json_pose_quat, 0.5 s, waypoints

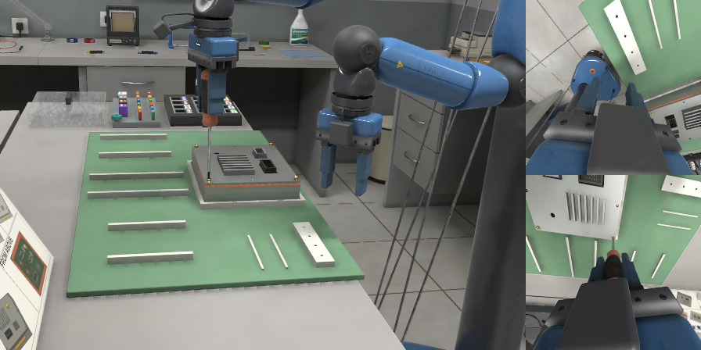R 607 116 1064, 0 0 -100, -32 95 0, 30. L 400 270 967, 0 0 -100, 76 -65 0, 50. Base. Camera 761 1238 1342, -21 -92 -34, -98 20 5
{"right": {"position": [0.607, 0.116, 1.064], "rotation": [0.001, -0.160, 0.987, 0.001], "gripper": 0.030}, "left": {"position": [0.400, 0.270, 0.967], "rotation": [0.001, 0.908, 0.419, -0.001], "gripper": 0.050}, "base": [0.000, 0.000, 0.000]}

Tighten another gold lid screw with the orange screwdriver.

{"right": {"position": [0.607, 0.116, 1.060], "rotation": [0.000, 0.246, 0.969, 0.000], "gripper": 0.000}, "left": {"position": [0.400, 0.271, 0.967]}}
